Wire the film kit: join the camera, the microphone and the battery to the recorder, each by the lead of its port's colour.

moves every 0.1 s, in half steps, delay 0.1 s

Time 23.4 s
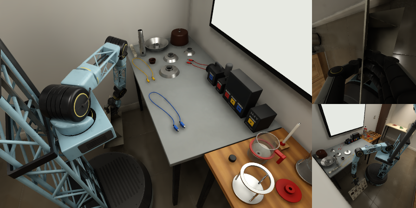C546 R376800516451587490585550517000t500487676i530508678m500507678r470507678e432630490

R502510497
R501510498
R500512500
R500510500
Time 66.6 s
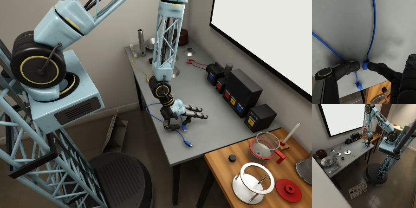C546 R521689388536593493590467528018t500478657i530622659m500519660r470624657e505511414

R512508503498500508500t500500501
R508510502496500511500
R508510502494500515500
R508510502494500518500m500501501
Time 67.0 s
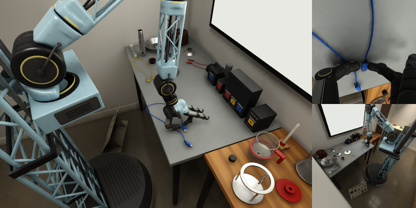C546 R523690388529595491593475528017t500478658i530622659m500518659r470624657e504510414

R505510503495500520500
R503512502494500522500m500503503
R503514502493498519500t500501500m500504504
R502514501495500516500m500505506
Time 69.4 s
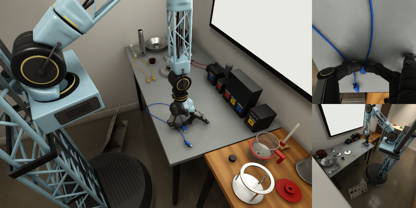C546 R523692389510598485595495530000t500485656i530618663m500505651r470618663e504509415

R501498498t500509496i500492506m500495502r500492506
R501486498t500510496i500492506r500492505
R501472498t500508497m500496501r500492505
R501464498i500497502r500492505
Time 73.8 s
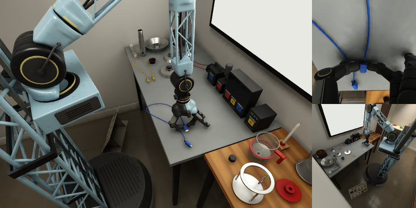C546 R525689386510598485595495529014t500479657i530613667m500516660r470607671e503505411

R500458500t500504499i500492505m500492496
R500470500i500493504
R500484500i500493504
hold
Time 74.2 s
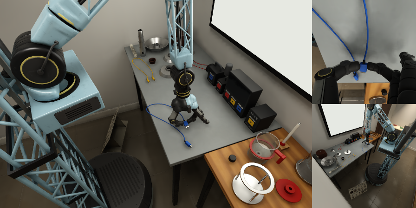C546 R525682386510598485595495529015t500478657i530604672m500517660r470602674e499499410

Ri500495502
hold
R501500505500498500500t500506497m500490495r500507495
R509498528499486502500t500510495m500484491r500508495
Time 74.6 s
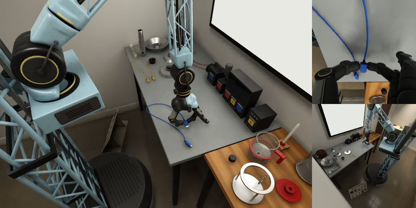C546 R525682387509598485595495530015t500478657i530598675m500517660r470601674e499499410

R516494553499472502500t500511495i500499501m500482490
R519492571498464503500t500512495i500498501m500481490r500506496
R521492576498460503500t500514493m500478487
R524494578498460503500t500516492i500498501m500474484
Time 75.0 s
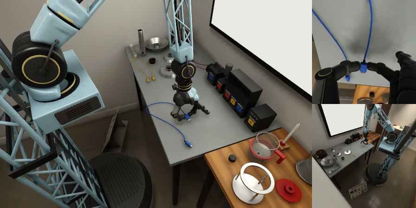C546 R529680399511598486586498551014t500479657i530596676m500517660r470605672e495499418

R522494577499458502500t500518490m500471481r500503498
R521492579499458502500t500519488i500499500m500468477
R521492579499460502500t500521487m500465474
R522492577497460501500t500522486m500464473
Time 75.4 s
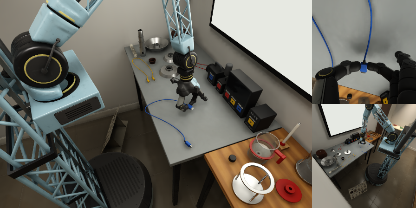C546 R533679415512599488568500573013t500480656i530595676m500517660r470605672e491499424

R522492577497460501500
R522492577497460501500
R522492577497460501500
R523494576497458501500
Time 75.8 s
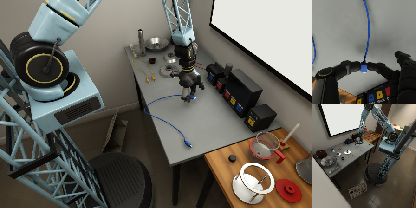C546 R538677431515598490545503589013t500480656i530595676m500517660r470605672e489500429

R522492577497458501500
R522492577497460501500
R522492577497460501500
R522494577498460499500
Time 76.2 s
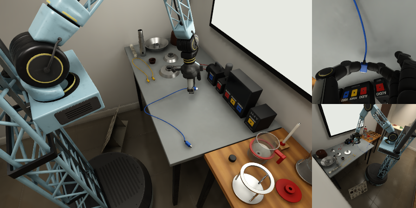C546 R542676447516598492517505598013t500480656i530595676m500517660r470605672e488501432

R523494576498460499500
R528498572498460499500
R535504564498458499500
R542514552497458498500
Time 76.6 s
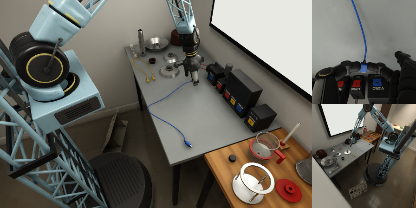C546 R548676462519598495488508599013t500480656i530595676m500517660r470605672e490505433

R547522543497460498500
R548528530498466499500
R543528518498472499500
R527518509501482498500
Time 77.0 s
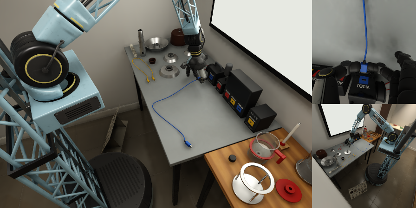C546 R557681469520598497464510593013t500480656i530595676m500517660r470605672e497513431

hold
Rt500520488i500499501m500465474r500502499
Rt500517490i500495502m500469479r500500499
Rt500514493i500491504m500474484r500497501
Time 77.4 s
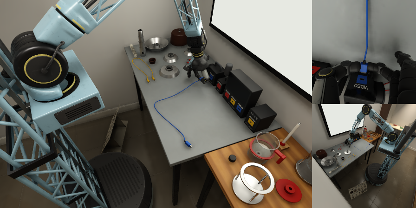C546 R558682469521598498461510592013t500480656i530594677m500517660r470606672e498514430

R511500504499500502500t500511495i500493503m500478488r500497502
R531500511496500507500t500509496i500498501m500481489r500493504
R543502513495502509500i500503499r500495502
R542502511t500511494i500505498m500479487r500501499
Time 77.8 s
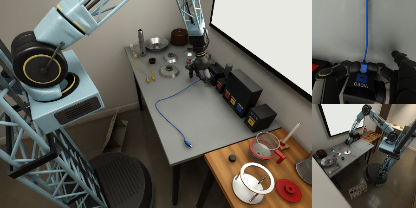C546 R564682471517599495462511592014t500480657i530589679m500517661r470598675e502518427

R529500510t500510495i500505498m500481488r500501499
R517502507r500498501
R511506504i500503499r500497501
R510508503
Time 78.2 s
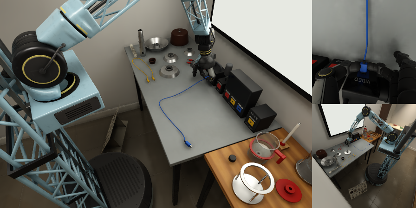C546 R568683472516599495462511592014t500480657i530593677m500517661r470598675e505522427

R508504502i500501499r500498501
R508500502r500497501
R511498502
R512498503t500513494m500477486
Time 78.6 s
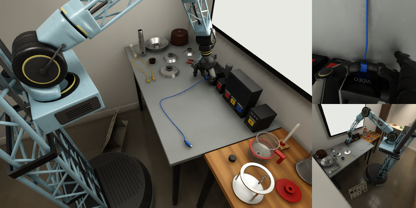C546 R569683473516599495462511592014t500480657i530594676m500517660r470595676e505523426

R514498504t500515492i500501500m500474483
R516496505t500517491m500471480
R519498504t500519489m500468476
R520498505t500521488m500465474
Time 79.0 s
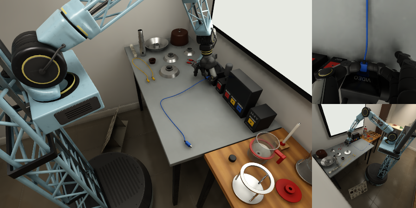C546 R570683473516599495462511592013t500480656i530595676m500517660r470595676e506523426

R520498505t500522487m500464473
hold
hold
R514496504
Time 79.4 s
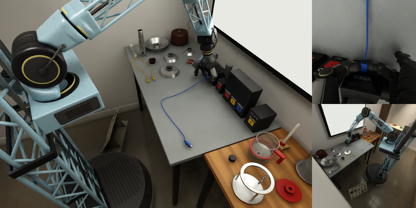C546 R571683473517599495462511592013t500481656i530595676m500517660r470595676e506524426

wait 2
R509496501
R504498500
R501498498
R497498498
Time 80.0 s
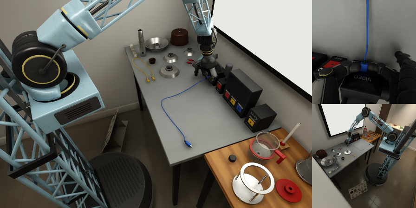C546 R570683473517598496462511592013t500481656i530595676m500517660r470595676e506524426

R497500498
hold
hold
hold
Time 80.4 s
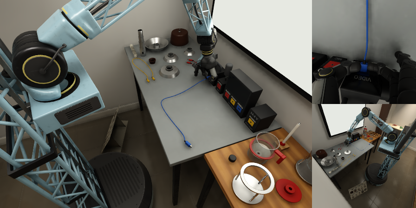C546 R570683473517598495462511592013t500481656i530595676m500517660r470595676e506524426

Rt500511494m500479488
R497498498t500501500m500499500
Rt500499500
Rm500500499
Rt500499499m500499499
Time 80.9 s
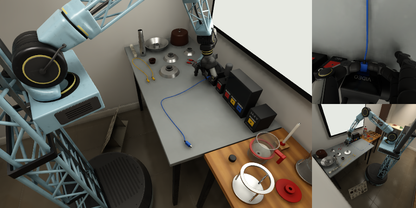C546 R570683473517599495462511592017t500479657i530595676m500519661r470595676e506523426

Rt500499499m500500499
Rt500495500i500502499m500504499r500502499
Rt500494500i500515492m500505499r500515492
Rt500495501i500519489m500505499r500520489
Rt500498501i500519488m500502500r500520488
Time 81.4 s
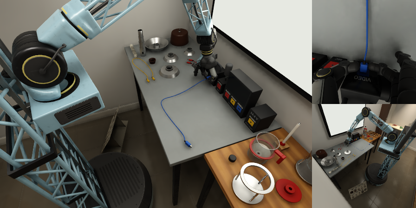C546 R570683473517599495462511592025t500474657i530602673m500523660r470603672e506523426

R494492499t500501501i500516489r500515489
R482478494i500512491r500510492
R467460486t500505500i500508493m500497500r500507493
R454444476502504501500t500505500m500495500
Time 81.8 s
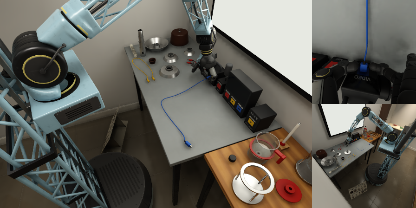C546 R568680473517598496462511592026t500474657i530623659m500524660r470622660e503518426

R449450452503512502500m500495500
R454472420507524504500t500503500m500495500r500502499
R459498395510532503500t500503500
R465506385511536502500
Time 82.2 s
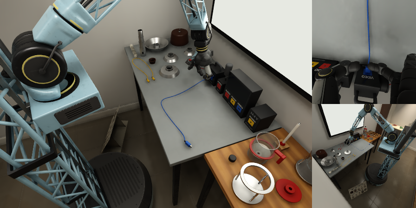C546 R558672461515599497472507596016t500479658i530620661m500518660r470625656e499505419

R462508386511536502500t500502498i500504497m500494497r500497502
R461508388512536500500t500499500i500505495m500499500r500499500
R463510389510536499500t500501500i500504496m500498499
R464508387510536499500t500505498i500499500m500492497r500500499
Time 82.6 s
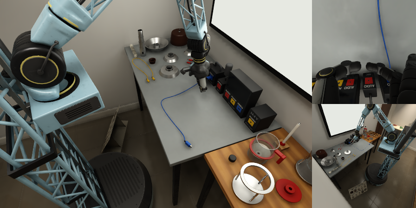C546 R551674438516599502497498600011t500480657i530623659m500515659r470620661e499499411

R462508390510536499500t500500501i500502499m500500501r500505496
R464508387511536497500t500500501m500503502r500505496
R463508388509536496500r500505496
R463508389509536496500r500504496
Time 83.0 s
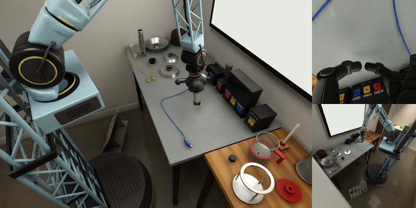C546 R543676412519598505525490596010t500481658i530625657m500515660r470623659e500495401

R462510390510536494500
R463510389508536493500r500502498
R461508387508536493500r500504496
R462508390508536493500r500503497
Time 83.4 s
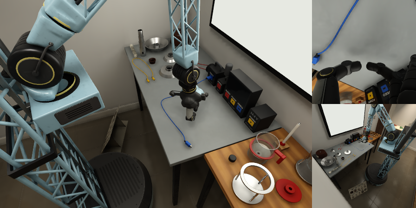C546 R536677393525597506545483587011t500481658i530625657m500516660r470621660e503495389

R463508391507536492500r500505496
R465508397507534492500r500503497
R469508410504530493500r500504496
R474506425503526495500r500501499
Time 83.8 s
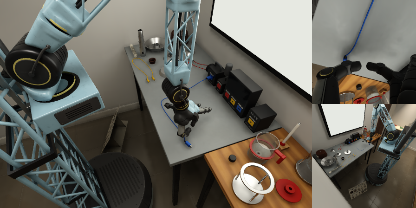C546 R529679371531595505564475573012t500481658i530625657m500516660r470624658e507497375

R484504452502516497500
R493502480501508498500
R499500495
hold
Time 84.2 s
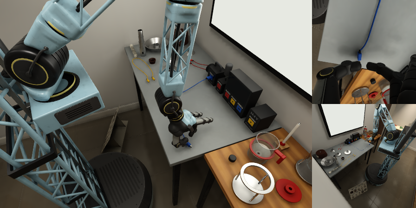C546 R526679362534594503571473565012t500481658i530625657m500516660r470625657e508498371

hold
R490518494507504492500
R481534489513508485500e538556446
R481540489512508486500e539564449
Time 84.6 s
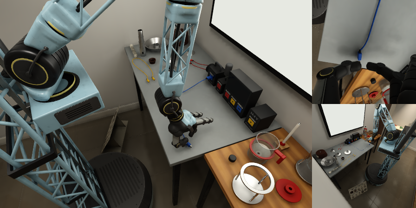C546 R525682362536593505571469563012t500481658i530625657m500516660r470625657e511503366

R492532493507504492500e528548472
R497520501502502497500e515526490
Re506510497
hold
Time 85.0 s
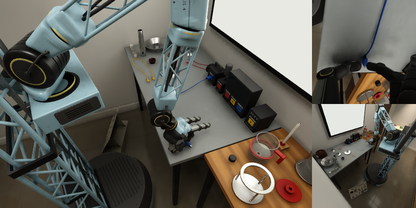C546 R523687361541591508571463560012t500481658i530625657m500516660r470625657e515510362

hold
hold
R500502500
R500506500
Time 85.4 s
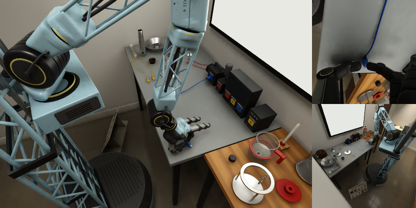C546 R523687361542591508571462560012t500481658i530625657m500516660r470625657e515510362

R500508500
R500510500
R500510500
R500498500
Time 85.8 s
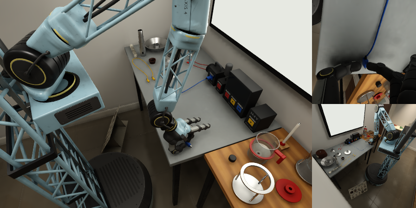C546 R523688361542591508571462560012t500481658i530625657m500517659r470625657e516512362

hold
hold
hold
hold
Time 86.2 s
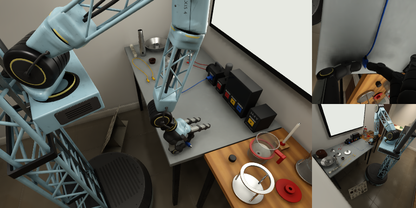C546 R523688361542591508571462560012t500481658i530625657m500517660r470625657e516511362

hold
R498504499
R498506499
R502504501
R503504502
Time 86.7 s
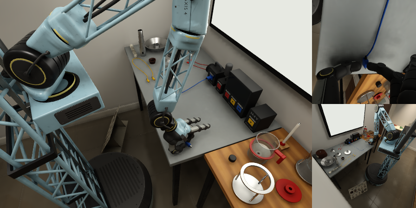C546 R523688361542591508571462560013t500481658i530625657m500517660r470625657e516511362

R506504506
R506504506
R508506507
R508508507
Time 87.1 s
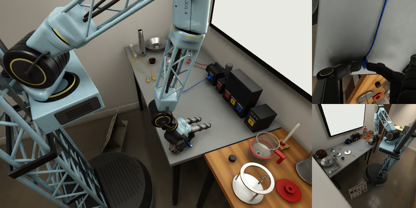C546 R525689362542591508571462560011t500481658i530625657m500516658r470625657e516511363

R508510507498500503500m500502503
R506510506495500504500t500499500m500503503
R502512504493500508500
R502508504492500509500t500498500m500501501
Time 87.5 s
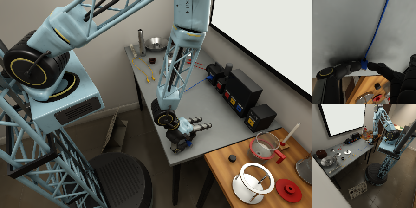C546 R526690363539592505572466560015t500481658i530625657m500519661r470625657e516511367

R501508503488500514500t500496500m500502500
R501510503486500517500
R501510503485500519500t500496501
R499508502485500519500t500496501m500500499
